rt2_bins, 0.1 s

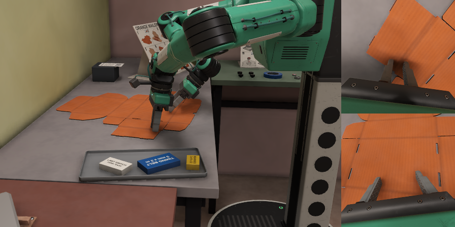R 446 -27 20, 67 0 -75, -2 -100 -2, 80. L 500 195 16, 15 2 -99, 18 -98 1, 23. Base. Camera 458 1380 465, -1 -95 -32, -100 1 1

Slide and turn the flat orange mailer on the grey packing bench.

0 128 128 128 128 128 128 70 122 131 128 128 127 134 200 128 128 128
